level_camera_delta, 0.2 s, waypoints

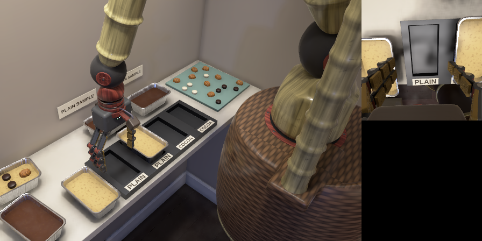R -135 706 686, 0 100 1, 63 -1 77, 104. Base. Camera 796, 4 64 77, 100 -7 0

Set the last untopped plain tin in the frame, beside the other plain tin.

R472502450499500501500 B500500500
